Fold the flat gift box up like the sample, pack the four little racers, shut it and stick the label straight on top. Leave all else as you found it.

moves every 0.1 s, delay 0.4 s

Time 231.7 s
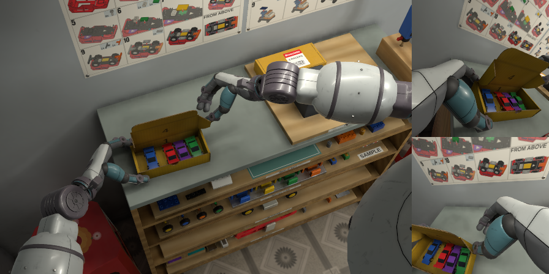C556 R501745431444578473467510594029t521533653i530582655m506582655e652696392 L454760401577556531535503406088t521497653i530388655m506388654e420731246

R484493498506500498500t501505500i500494500m500494500 Lt501494501i499502500m500503500
R485495499505500497500t501506500i500494500m500494500 Lt501491501i500504501
R487498499502500497500t501506500i500494500m500494500 Lt501490501m500504500
R492499501t501501500i500499500m500499500 Lt500488500i500506500m500505500
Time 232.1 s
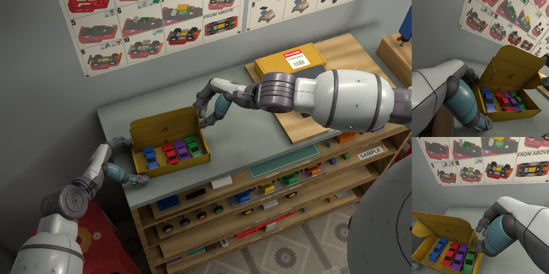C556 R496743426444580478467502594017t520538653i530575655m506574655e649699392 L454760401577556531535503406089t521497653i530388655m506388654e420731246

R496500502t502505498i500497498m500498498 Lt500486500i500508500
R499500502t502509497i500495498m500497498 Lt500484500m500506500
Rt502507498i500496499m500498499 Lt500486501
Ri500497499m500498499 Lt500488501i500507501m500505500
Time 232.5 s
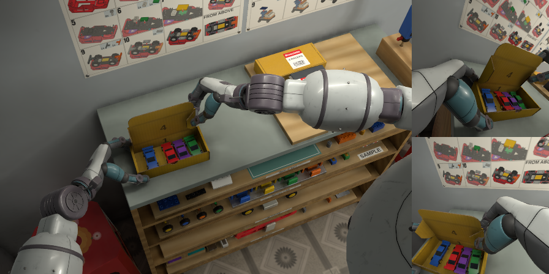C556 R491742426447582481467500594006t520543654i530569655m506569655e644699394 L454760401577556531535503407088t522497654i530388655m506388654e420731245

Rt501505499i500497499 Lt500490501i500506501
Rt500506498i500495498m500497499 Lt500490500
Lt500487500i500507500
Rt500506498 Lt500485500i500509500m500506499
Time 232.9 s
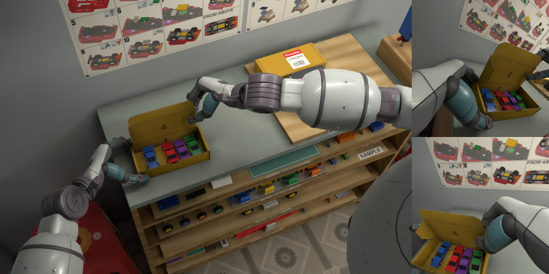C556 R491742427446582481467500594000t521546652i530567654m506567654e643699394 L454760401577556531535503407088t522496653i530388655m506388654e420731246

hold
Lt500486500i500508500
Lt500487500i500507500m500505500
Lt500488500i500506500
Lt499490500i500505500
Lt499491501i500504501m500504500
Lt499493501i500503501m500503500
Rt500503499i500498499m500499499 Lt499494500
R500499500t500499500i500501500m500501500 Lt499492500i500504500m500504500
Lt499488500i500507500m500505500
Ri500501500m500501500 Lt500486500i500508500m500506499
Rt500499500i500501500m500501500 Lt499487501m500506500
Ri500502500m500502500 Lt499489501i500506501m500505500
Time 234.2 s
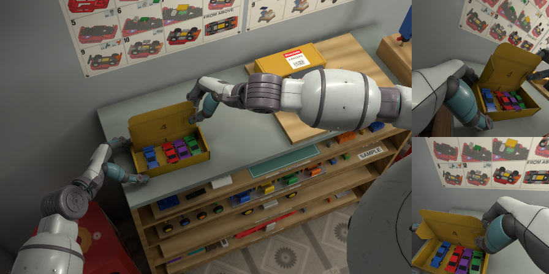C556 R491742427446582481467500594001t521546652i530567653m506567654e643699394 L454760401577556531535503407089t522497653i530387655m506387654e420731246

Rt501495500i500506500m500506500 Lt499491500i500505500m500504500
Rt501493500i500508500m500508500 Li500504500
Rt501492500m500507500 Lt499489500i500506500m501505500
Rt501493501i500504501
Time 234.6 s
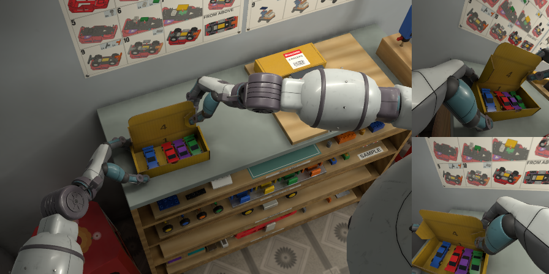C556 R491742427446582481467500594006t520543653i530569654m506569654e643699394 L454760401577556531536503407088t522496654i530388655m506388654e420731246

Ri500502501 Lt499491501i500505501m500504500
R500499500e500496501 Lt499492501i500504501
Lt499493500i500503500m500503500
Rt501501500 Lt499491500i500505500m500504500
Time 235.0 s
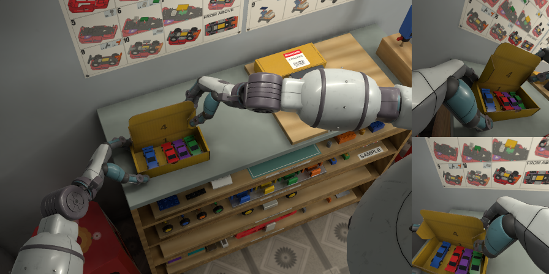C556 R491742427446582481467500594022t521535653i530577654m506577654e643699394 L454760401577556531536503407088t522496653i530388654m506388654e420731246

R493500498501500498500t501502500 Lt499487500i500507500m501505500
R482497495502500495500t501503500
R474493493502499493500 Lt499490501i500506501
R473490492502499492500t500503499e467487512 Lt499491501i500505501m500504500
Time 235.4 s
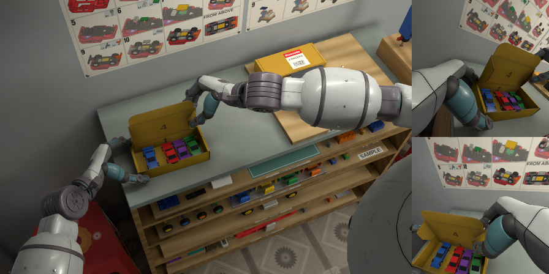C556 R491741427446582481467500594026t521532654i530578655m506578654e643698394 L454760401577556531536503407089t522496653i530388655m506387654e420731246

R478486493501500493500e470483511 Lt499492501i500504501
R482481493499500494500t499502500e474482509 Lt499490500i500505500
R484477495498500495500t499502500e477482508 Lt499486500i500508500m500506500
R485477494498500495500e477482508 Lt500484500i500509500
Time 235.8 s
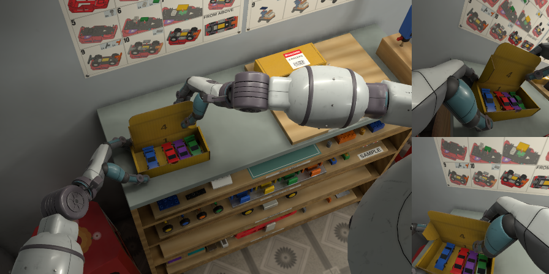C556 R484740425452586483466500594023t522534654i530578655m506578654e636697396 L454760401577556531536503407088t522496653i530388655m506388654e420731246

R488483495t500501500e483486506 Lt500485500
Re492493502 Lt499487500i500508500
Lt499488500i500507500
Lt499489500i500506500m500505499
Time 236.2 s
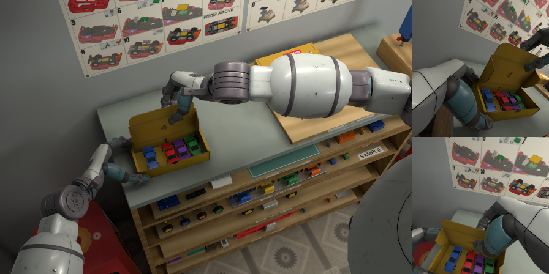C556 R476731422460590482466504594020t521537653i530578655m506578654e622688401 L454760401577556531535503407088t522496653i530388655m506388654e420731246

Lt499490501i500505501m500504500
Lt499491501i500504501
Rt500502500i500498500m500499500 Lt499493500i500503500m500503500
R500500499501499500500t500504500i500495500m500496500 Lt499491500i500505500m500504500
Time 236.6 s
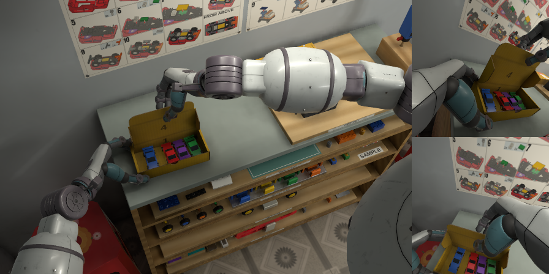C556 R474729421461590481466505594020t521538653i530578655m506578654e620686401 L454760401577556531535503407088t522496653i530388654m506388654e420731246

Rt500504500i500495500 Lt500487500i500508500m500506499
R500500499501500500500t500504500i500495500m500496500 Lm500506500
Rt500504500i500494500m500496500 Lt500489501i500506501m500505500
Rt500504500i500494500m500496500 Lt499490501i500505501m500504500
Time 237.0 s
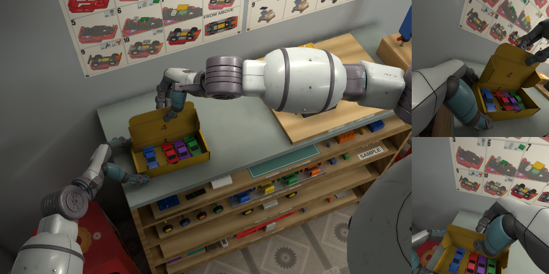C556 R474729421461590482466504594017t521539653i530576655m506577654e620686401 L454760401577556531535503407089t522497653i530388655m506387654e420731246

R500500499503500501500t500504500i500494500m500496500 Lt499492501i500504501
R501501497513500504500t500504500i500495499m500496500 Lt499490500i500505500
R503502494523500508500t500504500m500496500 Lt500486500i499508500m500505500
R504503492529500510500t500499500i500499500m500496500 Lt500484500i499509500m500506500
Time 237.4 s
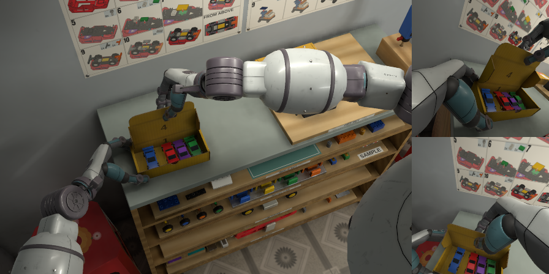C556 R474729421461591482466504594006t522544653i530569655m506571654e620686401 L454760401577556531535503407088t522496654i530388655m506388654e420731246

R503504493530500511500t500505498i499495498m500500499e515534487 Lt500485500
R502506494530500511500t501514495i499489496m500498498e512537485 Lt500487500i500508500
R502509495530500511500t502522491i499484493m501496497e510540482 Lt499488500i500507500
R502510496530501511500t502523492i499483493e508543479 Lt499489500i500506500m501505499
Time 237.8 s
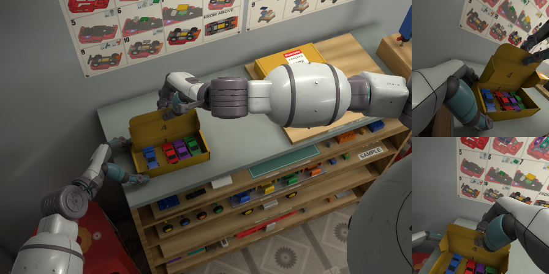C556 R475729420455589502466481592000t522547654i530567655m506567654e623690400 L454760401577556531535503407088t522496653i530388655m506388654e420731246

R501512497530501511500t501521492e506542478 Lt499491501i500505501m501504500
R501514499530500511500i499482492e503540478 Lt499492501i500504501
R501516500530500511500m500496498e500536479 Lt499493500m500504500
R500518501530500511500e495531481 Lt499491500i500505500
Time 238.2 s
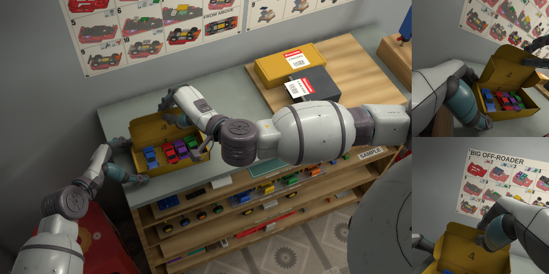C556 R475730419441569541474435572000t523549652i530567655m506565652e629709392 L454760401577556531535503407088t522496653i529388654m506388654e420731246

R500519502530500511500e488524485 Lt499487500i500509500m500506499
R500520502530500510500e482518490 Lt499485500
R499519502528500509500e478513494 Lt499487500
R499513502517500506500 Lt499488500i500507500
